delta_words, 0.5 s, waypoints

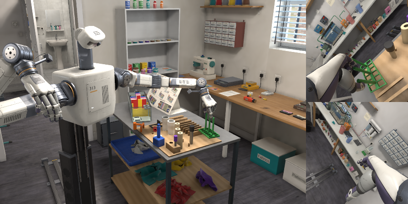R -364 344 889, 0 100 0, 81 0 -58, 96, tips 15 -12 123, 21 106 124, 4 106 125, -13 107 122, -28 104 102. L 367 696 1727, 11 99 4, -35 0 94, 34, tips 15 -11 125, 15 -76 125, 7 -45 62, -10 -43 56, -22 -42 51. Base. Camera 869, 0 33 95, 100 1 0

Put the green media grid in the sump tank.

R right 0t500500500 L up 23 close 15t501481498i502518497m500500500r500500500l501501500 B500500500
